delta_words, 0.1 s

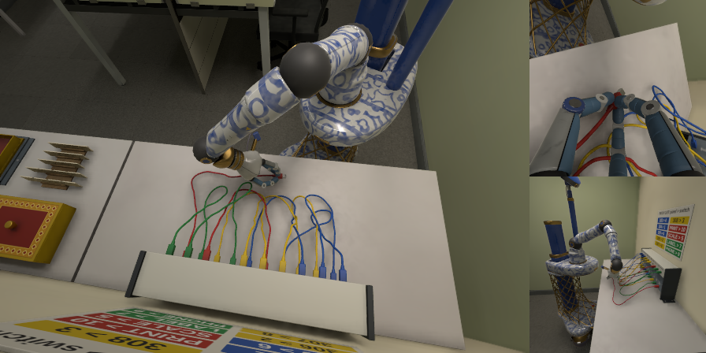R 0 720 345, 73 68 2, 37 -36 -86, 6, tips 0 -14 146, 3 1 144, -14 9 146. Base. Camera 1566, -5 90 42, 100 5 0

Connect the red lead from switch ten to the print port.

R left 3 up 26 near 6 cw 11 tipright 1 close 6t500508496i492495495m511493494 B500500500
